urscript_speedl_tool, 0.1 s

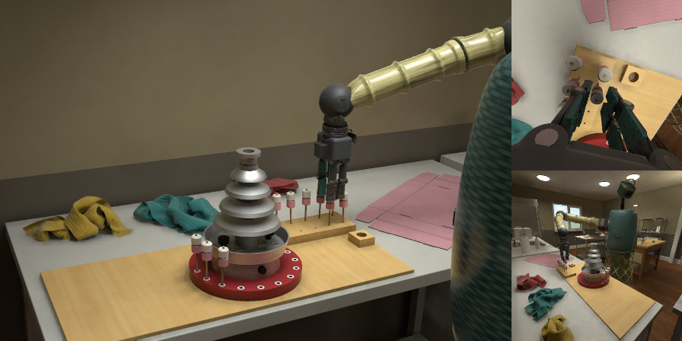R 210 586 1553, 1 100 -1, 47 -1 -88, 27. Base. Camera 715, 1 33 94, 100 -3 0

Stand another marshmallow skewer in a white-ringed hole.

speedl(in_tool([-0.003, 0.000, 0.012, 0.00, 0.00, 0.00]), a=5)
rq_move(194)
set_base([0.000, 0.000, 0.00])
